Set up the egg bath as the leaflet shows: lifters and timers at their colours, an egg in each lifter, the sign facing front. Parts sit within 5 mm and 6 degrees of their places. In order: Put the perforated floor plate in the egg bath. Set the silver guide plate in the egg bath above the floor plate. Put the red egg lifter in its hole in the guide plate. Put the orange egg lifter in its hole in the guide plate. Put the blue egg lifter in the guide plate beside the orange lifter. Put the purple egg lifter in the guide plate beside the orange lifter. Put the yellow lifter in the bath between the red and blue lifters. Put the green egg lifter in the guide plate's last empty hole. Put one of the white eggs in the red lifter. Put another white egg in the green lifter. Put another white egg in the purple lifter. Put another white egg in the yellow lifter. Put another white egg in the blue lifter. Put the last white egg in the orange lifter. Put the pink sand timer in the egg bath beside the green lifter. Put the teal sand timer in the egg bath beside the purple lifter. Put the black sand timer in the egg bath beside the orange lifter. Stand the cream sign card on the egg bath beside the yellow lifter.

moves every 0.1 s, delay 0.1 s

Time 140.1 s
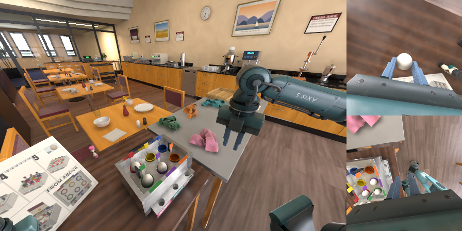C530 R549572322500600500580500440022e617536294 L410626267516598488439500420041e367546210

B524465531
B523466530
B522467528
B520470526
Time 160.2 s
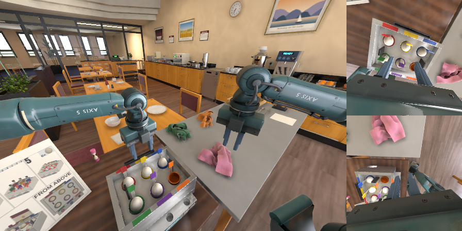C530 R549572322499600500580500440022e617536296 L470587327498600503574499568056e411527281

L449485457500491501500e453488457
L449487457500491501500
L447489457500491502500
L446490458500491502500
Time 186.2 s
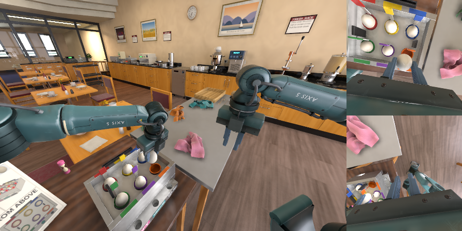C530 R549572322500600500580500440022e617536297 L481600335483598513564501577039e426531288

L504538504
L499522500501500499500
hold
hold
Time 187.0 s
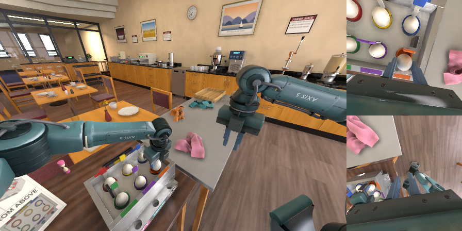C530 R549572322499600500580500440022e617536297 L482614337484598513563500577039e431540290

L496511503
L498511501
L499511501
L500509500
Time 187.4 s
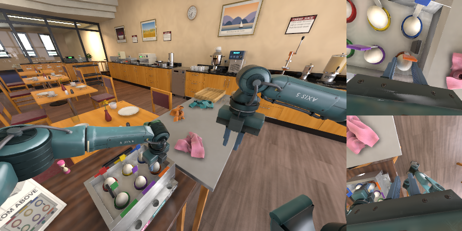C530 R549572322500600500580500440022e617536297 L480620339484598513564500577039e430543290

L501506500
L501503500
L500502500500500500517
hold
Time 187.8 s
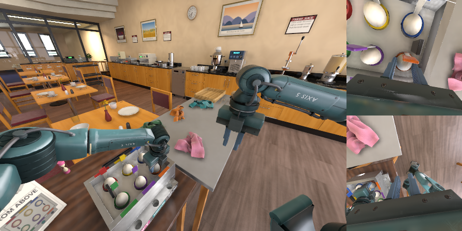C530 R549572322500600500580500440022e617536297 L481622339484598513564500577039e431545290

hold
hold
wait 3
L500499500
L500495500
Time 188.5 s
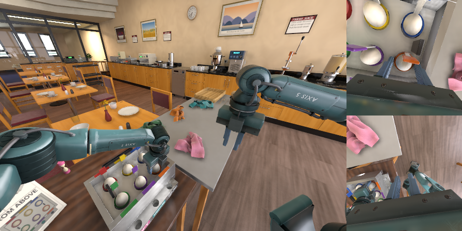C530 R549572322500600500580500440022e617536297 L481622339484598513564500577056e431545290

L500479500
L499462500
L491452501500500501500
L479452502500500501497
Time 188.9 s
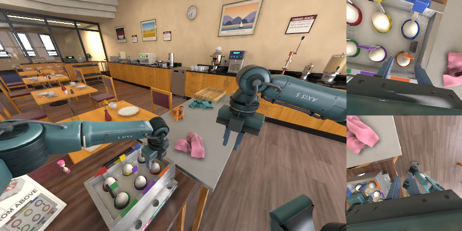C530 R549572322500600500580500440022e617536297 L480611339484598514564500577056e429540290

L459467504501500502500
L441484506503499503497
L433495507503499504500
L433498508503500504500
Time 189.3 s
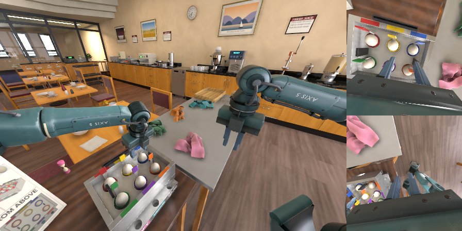C530 R549572322499600500580500440022e617536296 L460599341481597517563499578050e417531285

L433500507503500504500
L432501507503499504500e469496479
L432502507503499505500e472499479
L433503507503500505497e474504480
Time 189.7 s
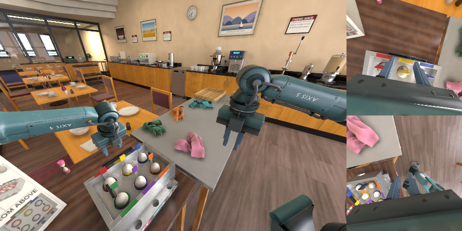C530 R549572322499600500580500440022e617536297 L431599344475595521563500578050e402530276

L434506506503500504497e476506480
L434507506503499504500e480506482
L433508507503499504500
L433509507503500504500
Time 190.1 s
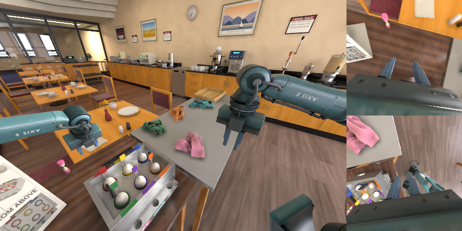C530 R549571322499600500580500440022e617536297 L402601347469592525562500578047e391532267

L434512506503500504500
L435515506503499504500
L437519506503499504500
L440524506503500504500
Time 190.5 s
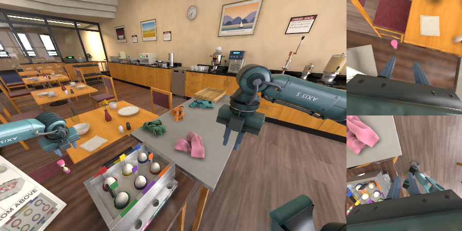C530 R549571322499600500580500440022e617536297 L374607350464589528562500579047e386538262

L453531505502500503500
L467533504502500502500
L484522503
hold
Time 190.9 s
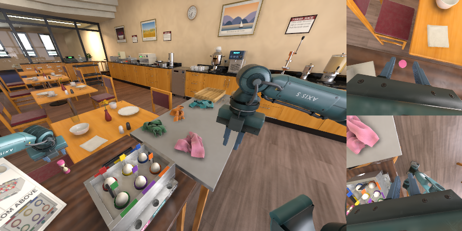C530 R549571322500600500580500440022e617536296 L355619351461587530562500579047e386547263

hold
hold
hold
hold
L501513501
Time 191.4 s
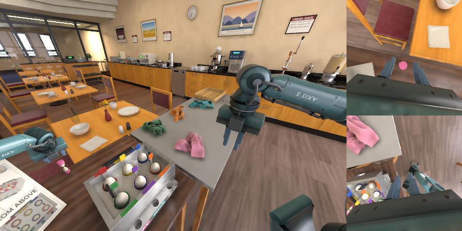C530 R549571322500600500580500440022e617536297 L355620351461587531562500579047e386549264

L502526501
L502529500
L500522500500500500471
L500512500
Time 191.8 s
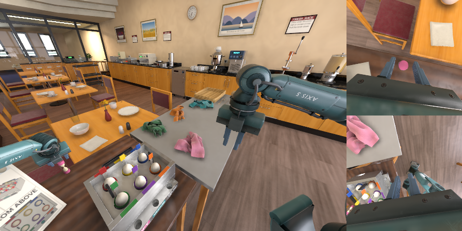C530 R549571322500600500580500440022e617536296 L356628352461587531562500579047e388553265

L500505500
hold
hold
hold
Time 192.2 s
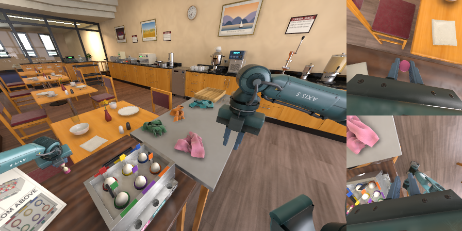C530 R549571322500600500580500440022e617536297 L355631352461587531562500579025e389555266

L501498500500500500492
L503484498
L506467496
Re500499500 L517454489e484465483
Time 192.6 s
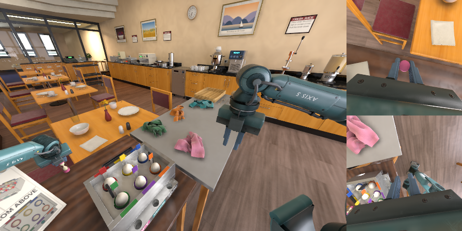C530 R549571322500600500580500440022e617536296 L356627351461587531562500579024e388553265

L530452482500500500500
L539454476
L544459472
L547463471
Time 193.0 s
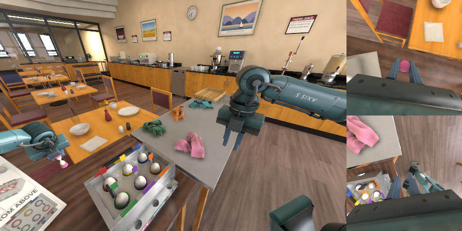C530 R549572322500600500580500440022e617536297 L370607343461586531562500578024e381539256

L549466470
L551469469
L552472469
L552475468499500500500e504481497
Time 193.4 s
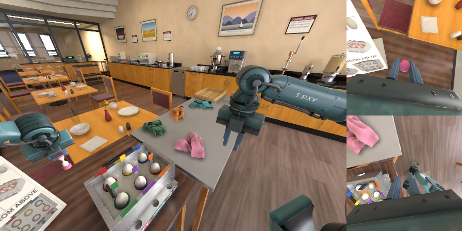C530 R549572322500600500580500440022e617536297 L391593330461586532562500578024e378530248

L554477468e507480502
L556480467499501500500e509482506
L556483467e512483511
L557486466e515483516
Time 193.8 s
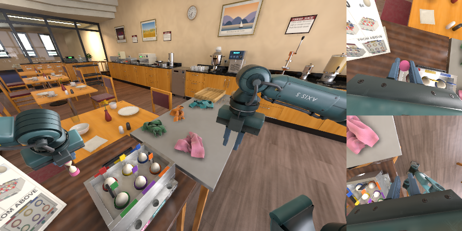C530 R549572322500600500580500440022e617536297 L414583316461586532563500578024e380522248

L558490466e520482522
L558495466e527483528
L558500466e534484532
L557508467e541488537
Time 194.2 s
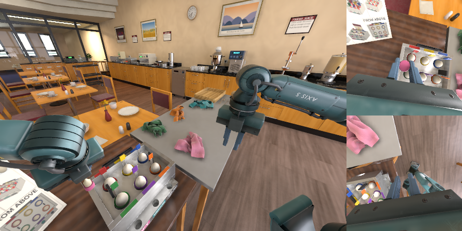C530 R549572322500600500580500440022e617536297 L438579301460586532563500578024e389515257

L556518468499501499500e548494540
L551532473
L542545478
L528556486
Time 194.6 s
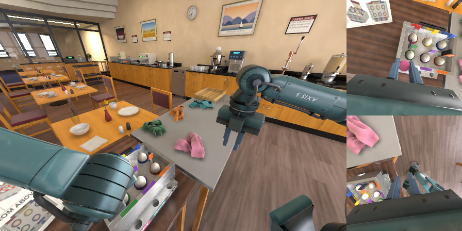C530 R549572322500600500580500440022e617536297 L460589289461586532563501577024e409512274

L515561494
L504555500
L498544502
L498526502
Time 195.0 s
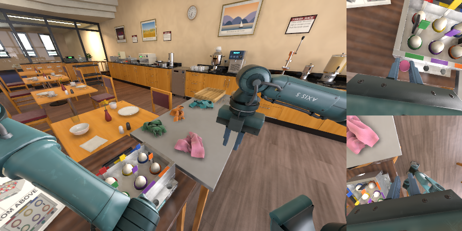C530 R549572322500600500580500440022e617536297 L465613287461587531563501577024e423527286

hold
hold
hold
L504501508
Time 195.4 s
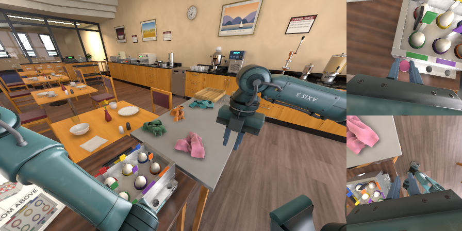C530 R549572322500600500580500440022e617536297 L465617287461587531564500577024e424531287

L509503515
L510504515
L508503512
L505502507
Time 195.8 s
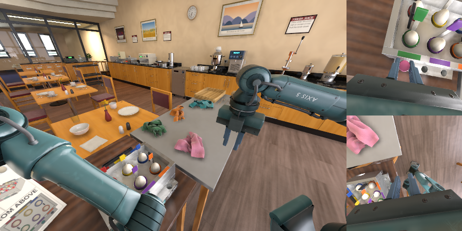C530 R549572322500600500580500440022e617536297 L468618292461587531563501577024e426532288

L502503502
L500506500
L500507500
hold
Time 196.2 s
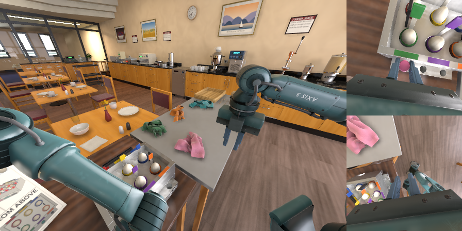C530 R549572322500600500580500440022e617536297 L469620293461587531564500577024e427533288

hold
hold
L500509500
L500516500
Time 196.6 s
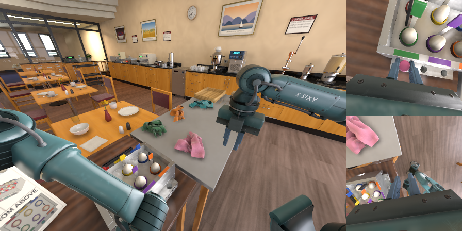C530 R549572322500600500580500440022e617536297 L469621293461587531564500577024e427534289

L500514500
L500509500
L500505500
L500503500500500500520
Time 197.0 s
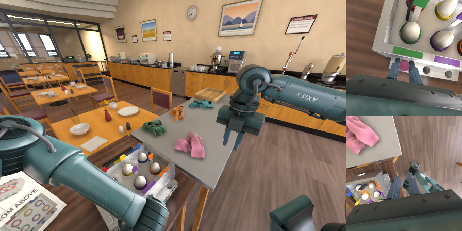C530 R549572322500600500580500440022e617536297 L469627293461587531563500577024e428538289

hold
hold
hold
hold
hold
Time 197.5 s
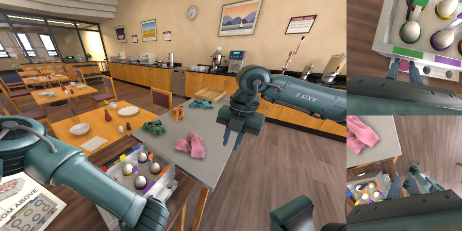C530 R549572322500600500580500440022e617536297 L469627293461587531563501577030e429538289

hold
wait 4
L500499500
L500495500
L500481499
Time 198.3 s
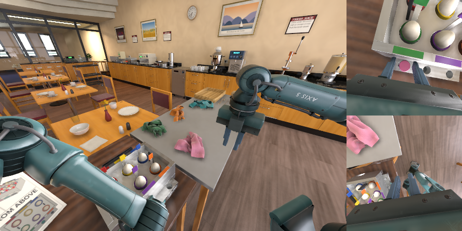C530 R549572322500600500580500440022e617536297 L469627293461587531563500577044e428538289

L500465499
L500453500
L500451500
L499468500
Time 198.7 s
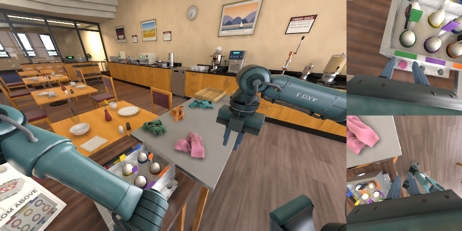C530 R549572322500600500580500440022e617536297 L469614293461587531564500577044e425529287

hold
hold
hold
L501500500
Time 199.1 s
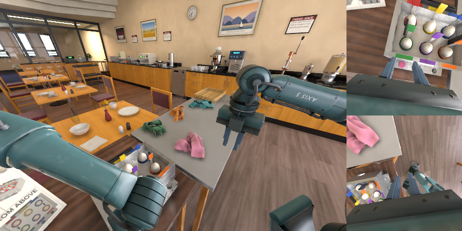C530 R549572322500600500580500440022e617536297 L469606293461587531564500577044e423524285

hold
B500499502
B500495508
B501490516
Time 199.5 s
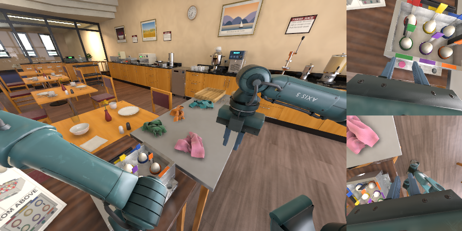C530 R549572322500600500580500440022e617536297 L469606293461587531563500577044e424524285

B502484525
B502479532
B503474539
B503471545
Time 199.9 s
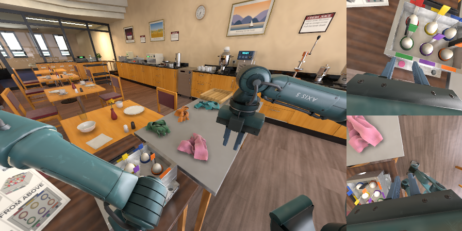C530 R549572322500600500580500440022e617536297 L469606293461587531563500577044e424524285

B504468550
B504466554
B504464556
B504464557
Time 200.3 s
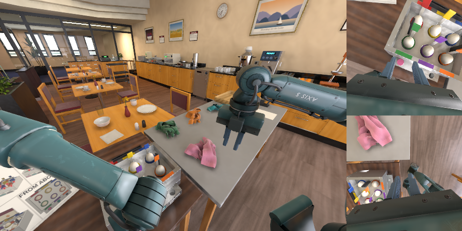C530 R549572322500600500580500440022e617536297 L469606293461587531563500577044e424524285

B505464557
B505465555
B504467551
B504470547
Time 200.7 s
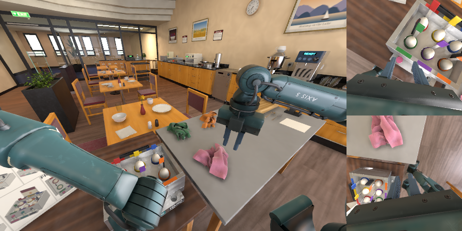C530 R549572322500600500580500440022e617536297 L469606293461587531563500577044e423524285

B503473542
B502477536
B502481529
B501487521
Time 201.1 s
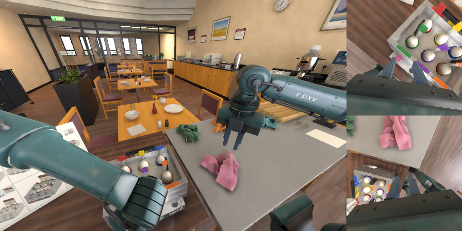C530 R549572322500600500580500440022e617536296 L469606293461587531563501577044e423524285

L499500500 B501492513
hold
hold
hold
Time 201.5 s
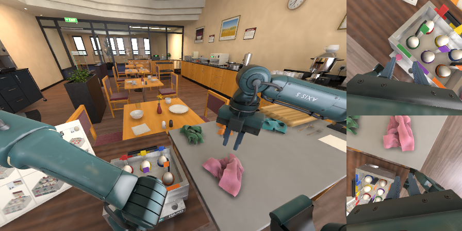C530 R549572322500600500580500440022e617536297 L469606293461587531563501577044e423524285

hold
hold
L481500497499498498504
L460501494498496497500
